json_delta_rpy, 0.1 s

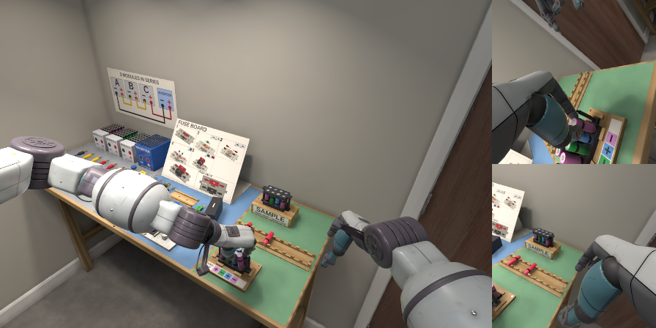R 717 -226 1071, 3 38 -92, 98 15 9, 56, tips 21 5 153, 21 110 155, 9 54 93. L 646 13 956, 31 14 -94, -77 62 -16, 4, tips 22 -40 153, 24 -73 155, 9 -55 79. Base. Camera 144 -287 1622, 75 44 -50, 52 -85 4

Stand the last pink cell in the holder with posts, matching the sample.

{"left": {"position": {"x": -0.3, "y": 0.0, "z": -1.8}, "grip": 0.00}}
